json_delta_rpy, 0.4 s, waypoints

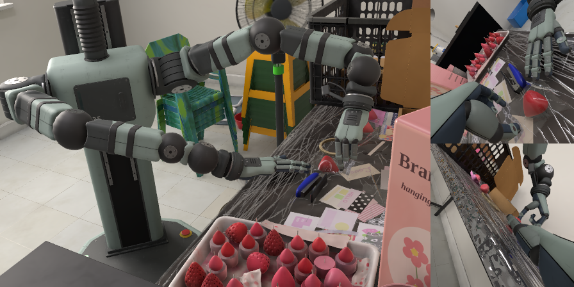R 451 360 737, 1 46 -89, 19 87 46, 23, tips 47 87 62, 22 117 86, 4 129 85, -15 122 82. L 517 497 810, 0 1 -100, -73 68 0, 22, tips 12 -16 104, 13 -63 105, 6 -36 63, -9 -34 55. Camera 1312 36 1336, -87 19 -46, 25 96 -9

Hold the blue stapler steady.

{"right": {"position": {"x": 0.0, "y": -0.1, "z": 0.1}, "thumb": {"thumb_x": -0.3, "thumb_y": 0.0, "thumb_z": 0.6}, "index": {"index_x": 0.8, "index_y": 3.1, "index_z": -4.1}, "middle": {"middle_x": 0.1, "middle_y": -0.2, "middle_z": 0.1}, "ring": {"ring_x": -0.1, "ring_y": -0.4, "ring_z": 0.0}}, "left": {"position": {"x": 0.7, "y": 0.0, "z": 43.2}, "thumb": {"thumb_x": 0.0, "thumb_y": 0.4, "thumb_z": -0.2}, "index": {"index_x": 0.1, "index_y": -0.2, "index_z": 0.0}, "middle": {"middle_x": 0.0, "middle_y": -0.1, "middle_z": 0.0}, "ring": {"ring_x": 0.0, "ring_y": 0.0, "ring_z": -0.5}}}
